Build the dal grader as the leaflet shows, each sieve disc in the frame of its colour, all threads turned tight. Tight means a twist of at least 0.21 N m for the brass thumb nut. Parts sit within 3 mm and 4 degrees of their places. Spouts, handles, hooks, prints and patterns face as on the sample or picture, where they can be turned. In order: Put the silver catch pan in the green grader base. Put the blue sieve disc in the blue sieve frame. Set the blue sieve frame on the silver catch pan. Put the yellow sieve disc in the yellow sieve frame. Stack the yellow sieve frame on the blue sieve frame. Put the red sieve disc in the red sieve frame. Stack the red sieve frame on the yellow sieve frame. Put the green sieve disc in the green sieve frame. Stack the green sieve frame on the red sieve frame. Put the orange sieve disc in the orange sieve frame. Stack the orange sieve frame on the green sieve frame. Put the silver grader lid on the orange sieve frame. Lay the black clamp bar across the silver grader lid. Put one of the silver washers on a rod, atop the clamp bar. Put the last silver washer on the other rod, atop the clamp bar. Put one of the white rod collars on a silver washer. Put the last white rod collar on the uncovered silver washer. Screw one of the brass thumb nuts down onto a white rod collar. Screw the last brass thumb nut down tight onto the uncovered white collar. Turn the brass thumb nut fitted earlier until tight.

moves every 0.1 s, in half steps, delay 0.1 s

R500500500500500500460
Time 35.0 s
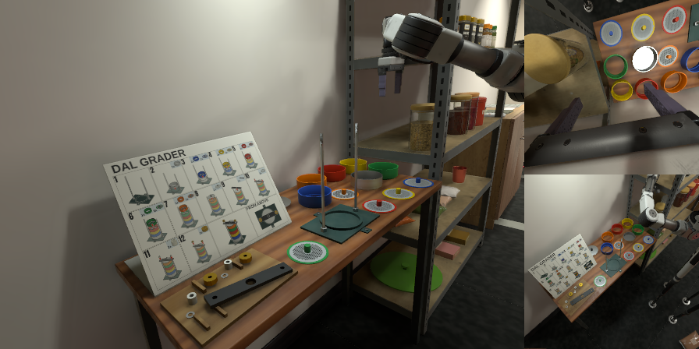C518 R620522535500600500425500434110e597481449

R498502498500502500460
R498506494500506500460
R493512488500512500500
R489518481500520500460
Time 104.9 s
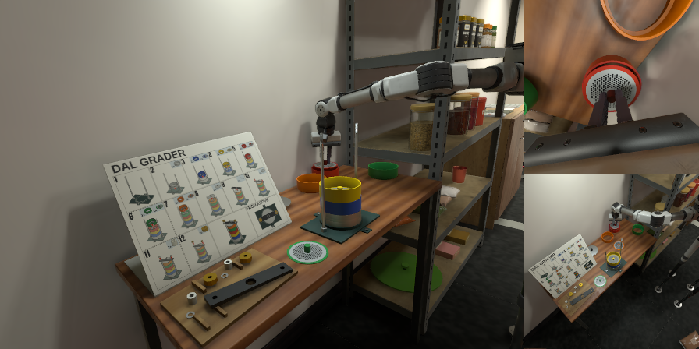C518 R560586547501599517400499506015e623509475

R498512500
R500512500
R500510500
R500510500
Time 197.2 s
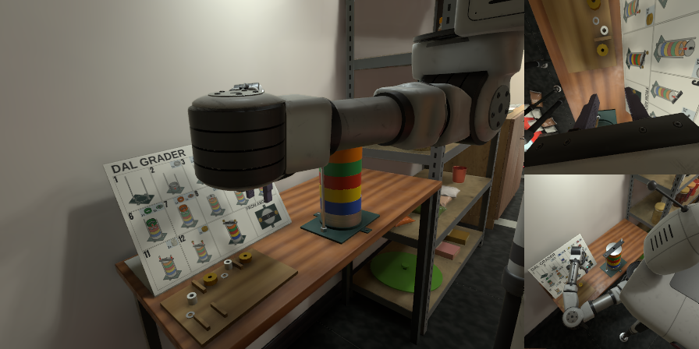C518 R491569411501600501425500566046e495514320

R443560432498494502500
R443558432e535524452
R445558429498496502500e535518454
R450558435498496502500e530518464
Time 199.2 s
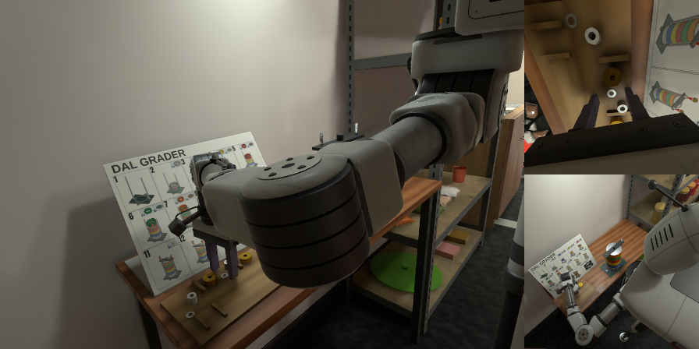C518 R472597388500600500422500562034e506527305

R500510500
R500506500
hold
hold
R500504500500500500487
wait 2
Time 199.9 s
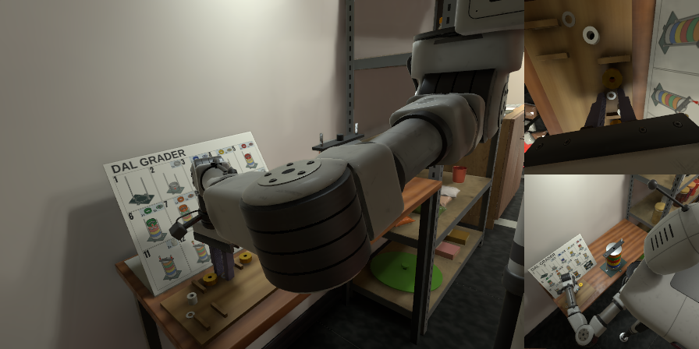C518 R472598388500600500422500562022e506527305

hold
hold
hold
hold
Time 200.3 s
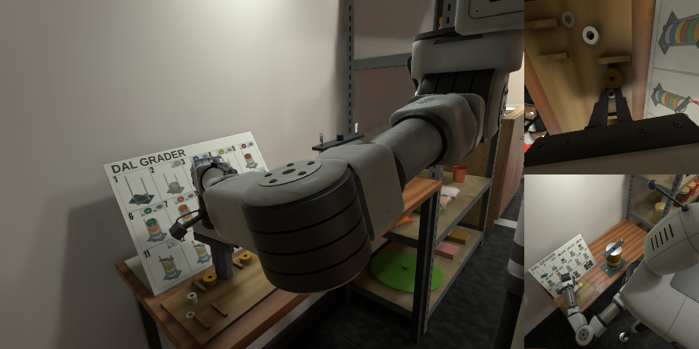C518 R472598388500600500422500562014e506527305

R502504500500500500494
hold
R500504500
hold
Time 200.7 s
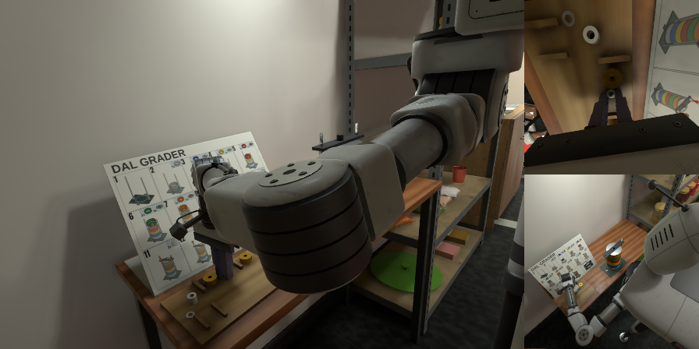C518 R472598388500600500422500562014e506527305

R500498500
R500486500
R500464502500498500500
R504440504e498466496
R513424513500498500500e492454503
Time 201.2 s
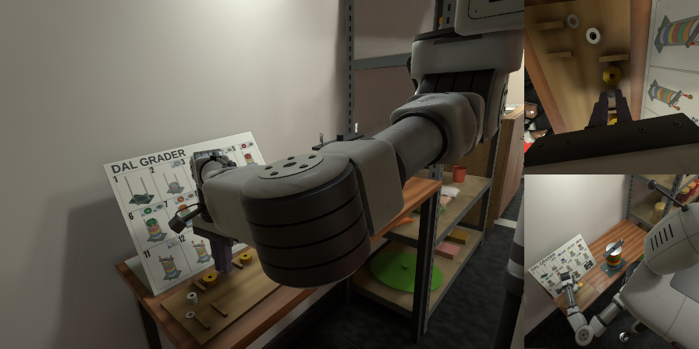C518 R472591389500600500421500561014e506524305

R526416528500494500500
R539418542500490500500
R552426553500486500500
R560438562500486500500
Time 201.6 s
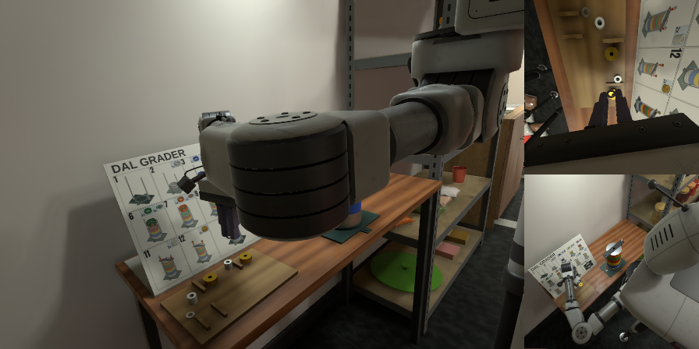C518 R480574397499600500417499556014e502516308

R565448568500484500500e465470548
R567452570500484498500e463464555
R567454570500484498500
R569454570502482500500
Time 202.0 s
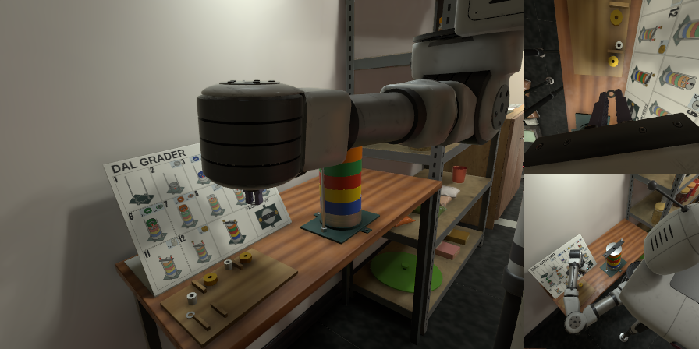C518 R495563411500600499411500546014e494509321

R569454570502482500500
R569454568500484498500e469464580
R571454568500484498500e476454586
R571454568502482500500
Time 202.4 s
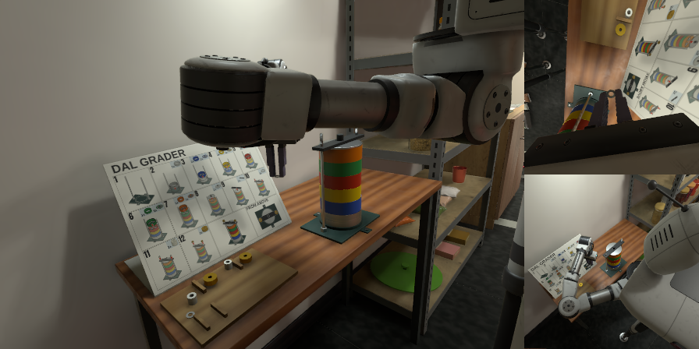C518 R510553426500600499406500534014e488500338

R570456566502482500500
R572454565500484500500e492456593
R574454563500484500500e500452594
R576454561502482498500e508452590
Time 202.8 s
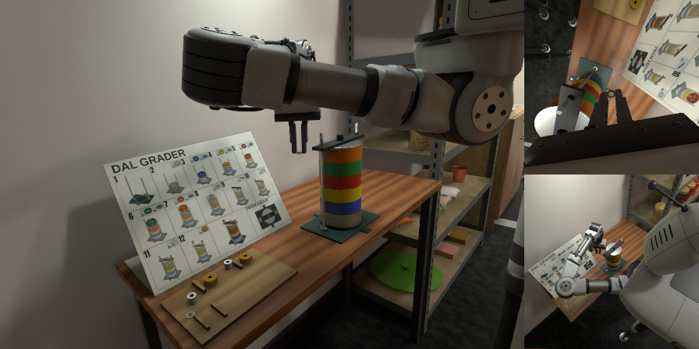C518 R526543439499600499402499521014e486491359

R576454559502484498500e514452587
R578454555500484500500e522450589
R584454551500484500500e520474593
R589456540502484500500e520490589
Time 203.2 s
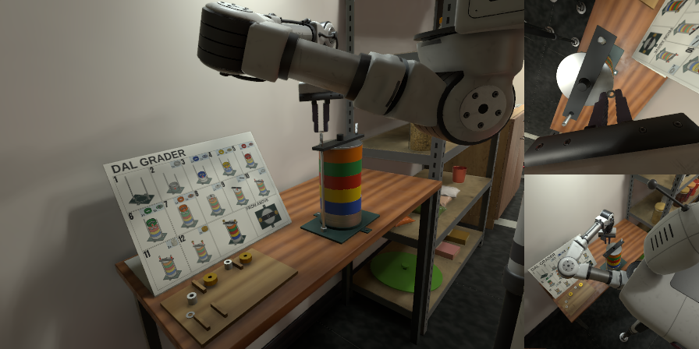C518 R543533451499600500400499509014e490481379

R592460524502484498500
R589472510500486498500e526482566
R574490505500488500500e518506563
R550510503500492500500e511516545
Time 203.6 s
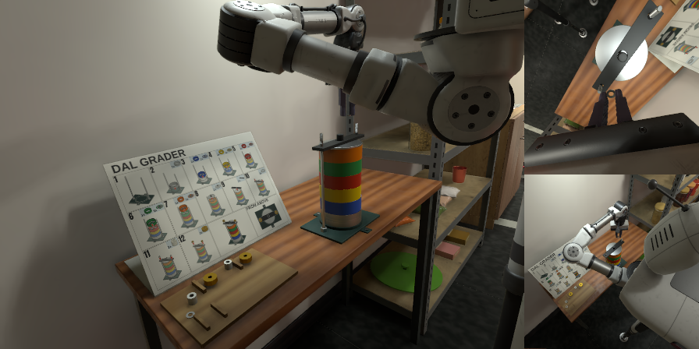C518 R562527455499600500400499498014e495479394

R520524501e503514520
R504522500e498508504
hold
hold
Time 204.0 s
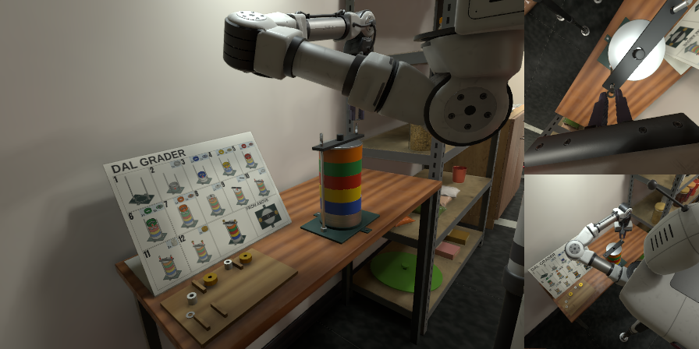C518 R564530455500600500400500497014e496481397

hold
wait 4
R498504500
R498508500
R498508500
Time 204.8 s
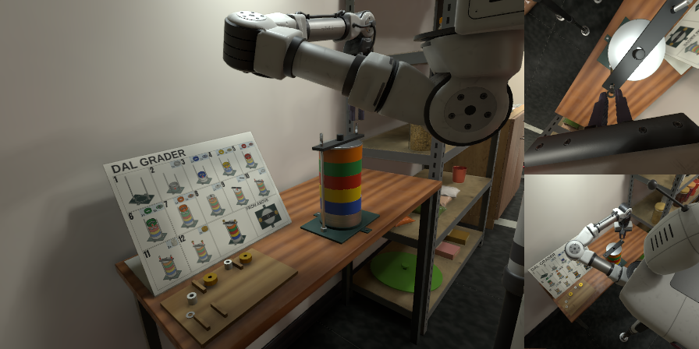C518 R564531455500600500400500497014e495482397

R498506502
R500506502
R500506500
hold
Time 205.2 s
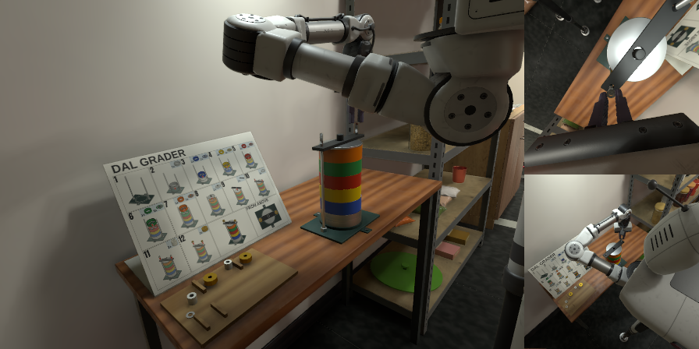C518 R564532455500600500400500497014e495482397

hold
hold
R500508500
R500516500
R500520500
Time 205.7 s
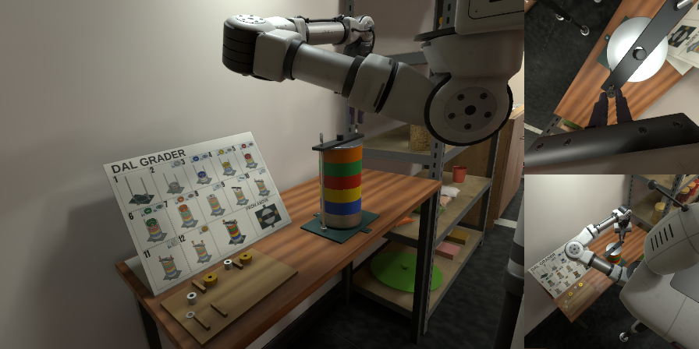C518 R564534455500600500400500497014e495483397

R500520500
R500516500
R500512500
hold
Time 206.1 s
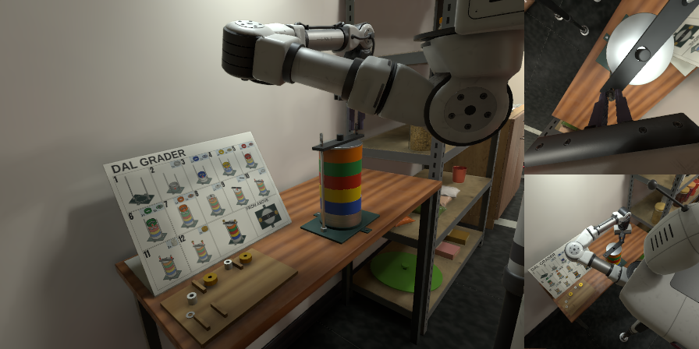C518 R564538455500600500400500497014e494485397

R500502500
hold
hold
R500500500500500500510
R500500500500500500508
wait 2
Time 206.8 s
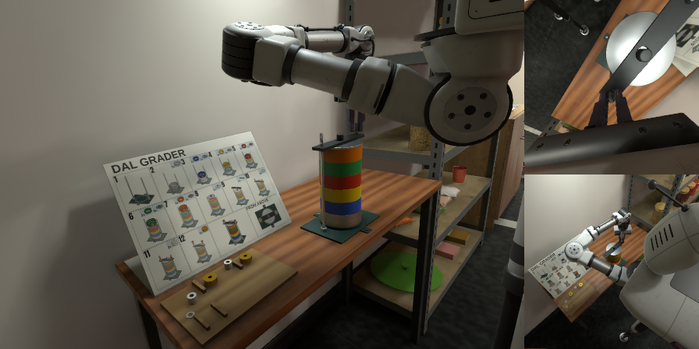C518 R564538455500600500400500497019e494485397

hold
hold
R500494500
R500482500
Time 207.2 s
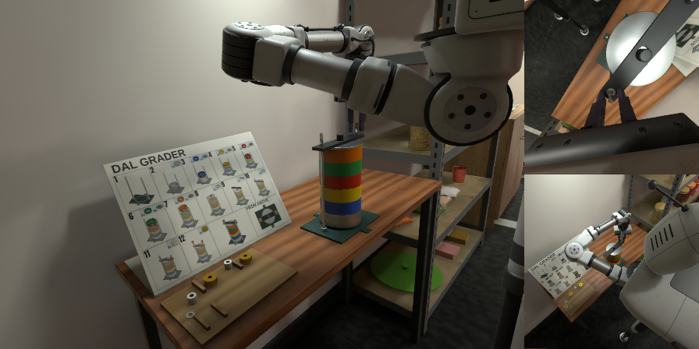C518 R564538455500600500400500497022e494485397

R500462500
R500440500e510470493
R480446497500498500500
R440478496500492500500
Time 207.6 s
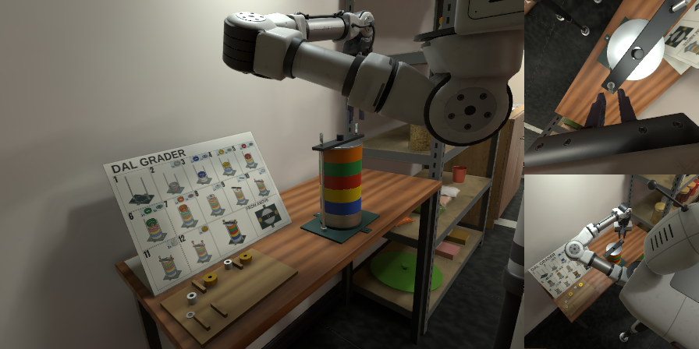C518 R563527455500600500400500496022e495481395

R409510490500486500500
R401530482500484500500
R404540470500484500500e471532418
R409544460500484500500e474534412
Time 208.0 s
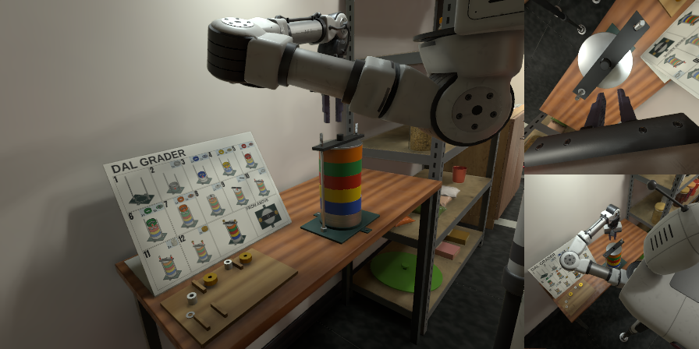C518 R542532451500600500401500485022e488487379

R415544451500484500500e480534409
R418544445500484500500e488534407
R422546439498482502500
R426546437498482502500
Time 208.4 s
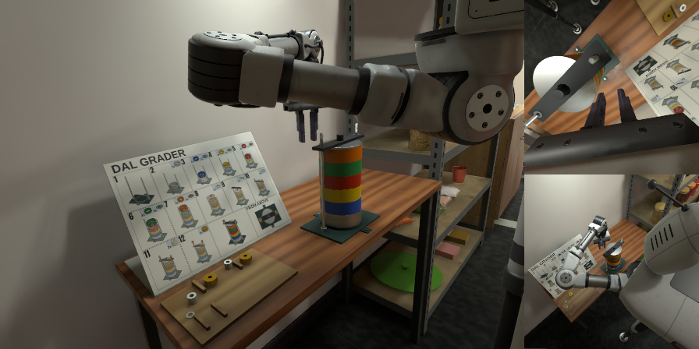C518 R524542440500600500404500473022e485495359

R428544435500482500500
R429544430500482500500e514532401
R433544428500484500500e522526402
R435544426500484500500
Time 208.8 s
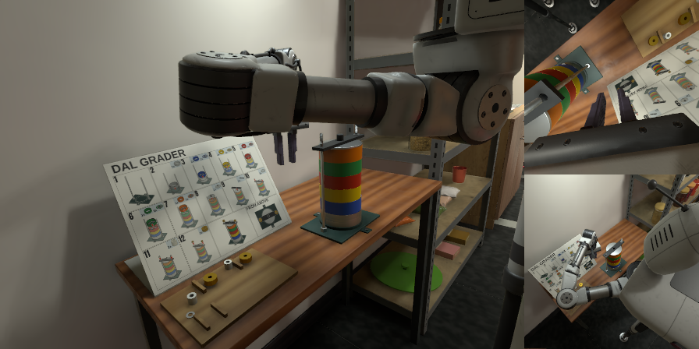C518 R509552425500600500408501460022e488503337

R435546424498482502500
R437544424498482502500
R439544424498482500500e539526421
R439544422500482500500e545524423
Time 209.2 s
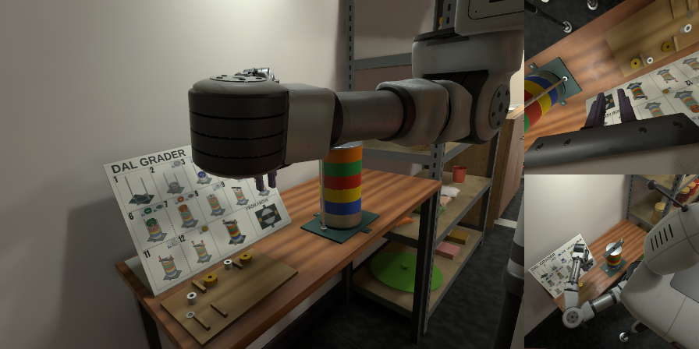C518 R495562409500600500414500448022e495510318

R441544422500484500500e546526431
R441544422500484500500e546524437
R441544420498484502500
R443546420498482502500
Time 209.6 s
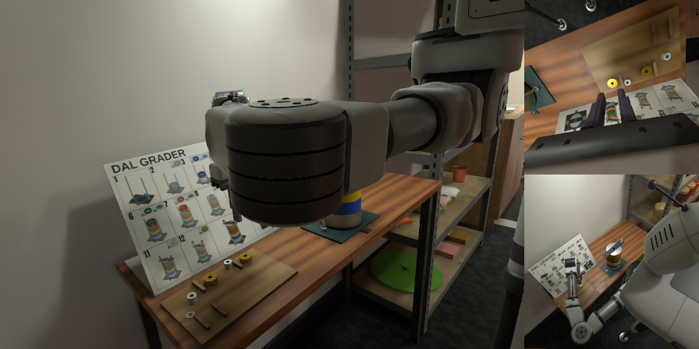C518 R482572392500600500421500438022e506516304

R443544422500482500500
R443544422500484500500e538518465
R443544420500484500500e536510468
R443544420500482502500
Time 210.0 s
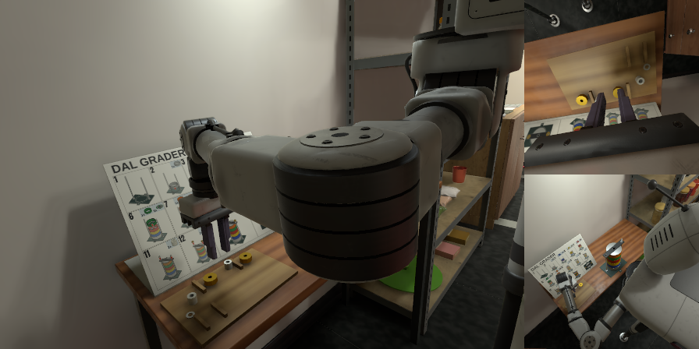C518 R469581375500600501430501428022e514520296

R447544427498484502500
R456546441498488500500
R471544460500492500500
R485534479
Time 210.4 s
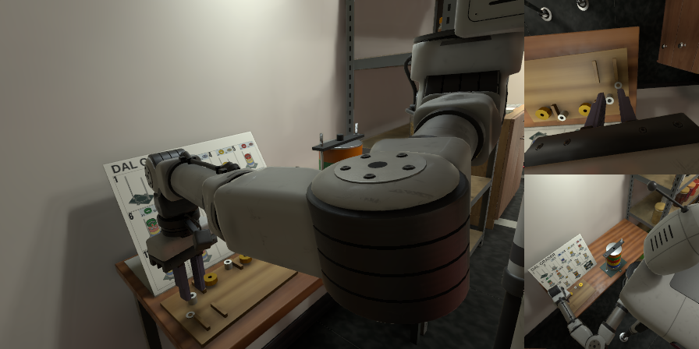C518 R460591362500600500437500422022e519525293

R495522492500498502500
hold
hold
hold
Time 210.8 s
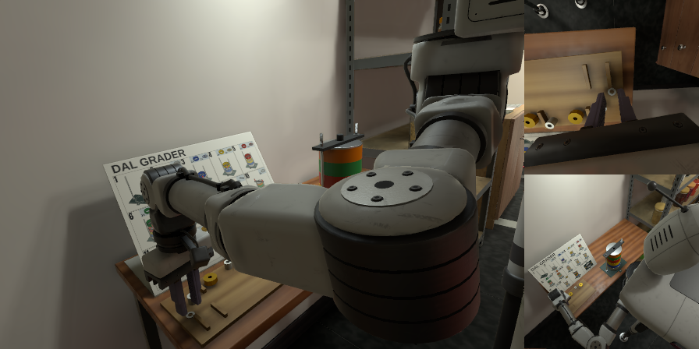C518 R459594361499600500438500421022e519527293

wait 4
R498506500
R498514502
R498518502
R498518502
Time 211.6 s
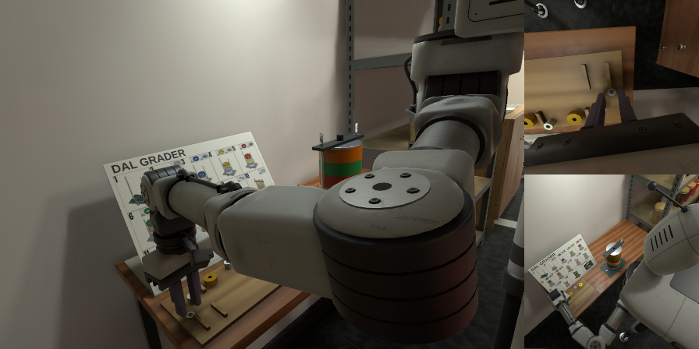C518 R459596361500600500438500421022e519528293

R498516500
R500512500e498498502
hold
hold
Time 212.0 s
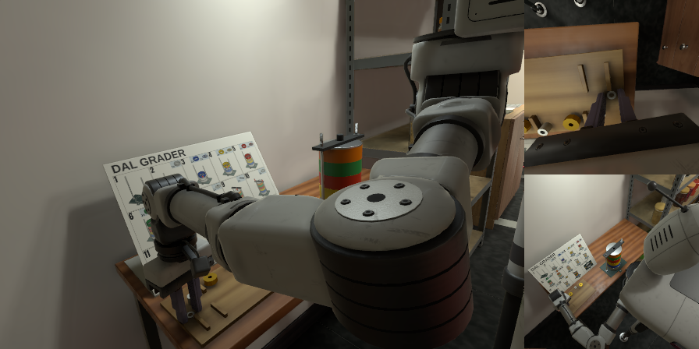C518 R459598361499600500438500421022e519528294

hold
R500502500500500498487
hold
hold
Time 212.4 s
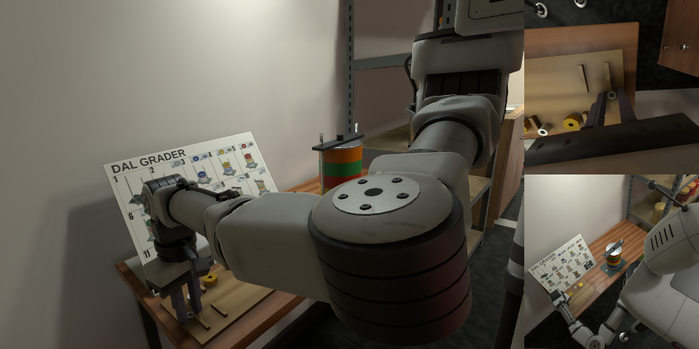C518 R459598362500600501438501421019e518528294

hold
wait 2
R500502498498500500494
hold
hold
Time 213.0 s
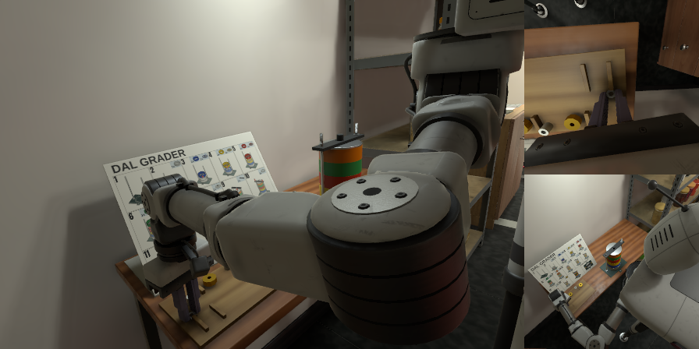C518 R459598361500600500438500422014e518528294

R500492500
R502478500
R509458507500502500500
R519444517500506500500
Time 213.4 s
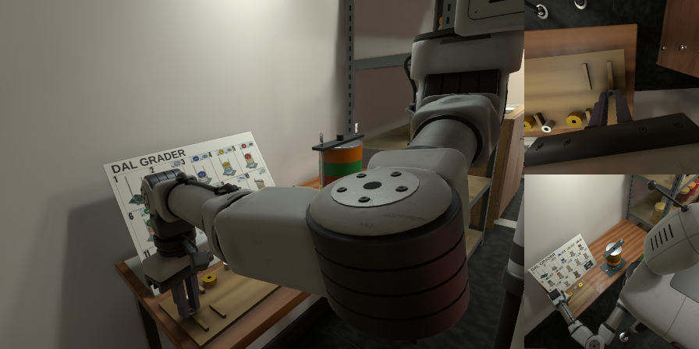C518 R459594362500600500438500422014e518526294

R536440534500512500500
R551442549502518500500e494470502
R562442556500520500500e490468505
R564442558500520500500e485470511
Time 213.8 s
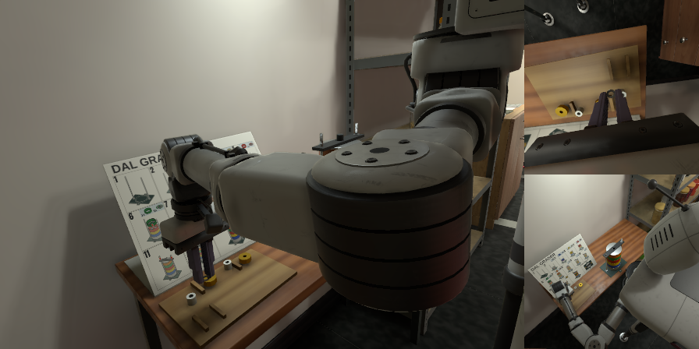C518 R470581371499600500429499430014e517520294

R564444558500522498500e481472513
R562444558502522498500
R562444558502522498500
R562442558500520500500
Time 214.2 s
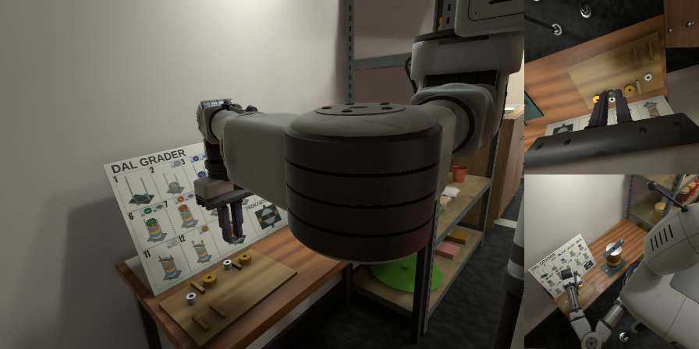C518 R484568383500600500418500442014e513514297

R564444558500520500500e466464536
R564444558500522498500
R564444558500522498500
R562444558502522498500
